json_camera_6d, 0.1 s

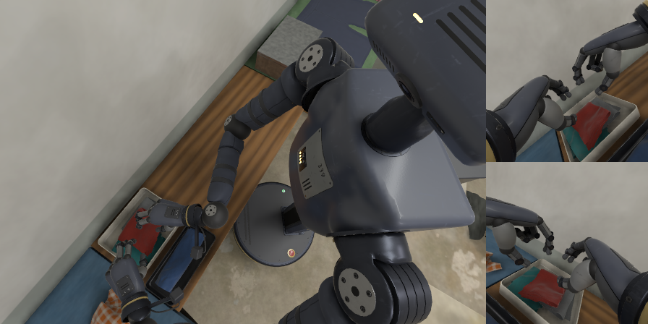R -282 197 662, -64 45 62, -76 -46 -46, 39, tips 15 20 124, 24 74 125, 6 74 125, -10 40 66, -22 39 59. L -312 261 638, -26 -18 95, 49 82 29, 39, tips 15 -20 124, 23 -74 125, 7 -74 125, -10 -40 66, -21 -39 59. Base. Camera 876, 7 -38 -92
{"right": {"position": [-0.282, 0.197, 0.662], "rotation": [-0.079, 0.770, -0.633, -0.763, -0.456, -0.459], "gripper": 0.039, "thumb": [0.015, 0.020, 0.124], "index": [0.024, 0.074, 0.125], "middle": [0.006, 0.074, 0.125], "ring": [-0.010, 0.040, 0.066], "little": [-0.022, 0.039, 0.059]}, "left": {"position": [-0.312, 0.261, 0.638], "rotation": [0.835, -0.536, 0.124, 0.486, 0.825, 0.289], "gripper": 0.039, "thumb": [0.015, -0.020, 0.124], "index": [0.023, -0.074, 0.125], "middle": [0.007, -0.074, 0.125], "ring": [-0.010, -0.040, 0.066], "little": [-0.021, -0.039, 0.059]}, "base": [0.000, 0.000, 0.000]}

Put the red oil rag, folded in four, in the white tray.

{"right": {"position": [-0.280, 0.194, 0.655], "rotation": [-0.080, 0.770, -0.632, -0.762, -0.456, -0.459], "gripper": 0.040, "thumb": [0.015, 0.020, 0.124], "index": [0.024, 0.073, 0.125], "middle": [0.006, 0.075, 0.125], "ring": [-0.010, 0.040, 0.066], "little": [-0.021, 0.040, 0.059]}, "left": {"position": [-0.310, 0.258, 0.631], "rotation": [0.836, -0.535, 0.124, 0.485, 0.825, 0.291], "gripper": 0.040, "thumb": [0.015, -0.019, 0.124], "index": [0.023, -0.074, 0.125], "middle": [0.007, -0.074, 0.125], "ring": [-0.010, -0.040, 0.066], "little": [-0.021, -0.040, 0.058]}, "base": [0.000, 0.000, 0.000]}
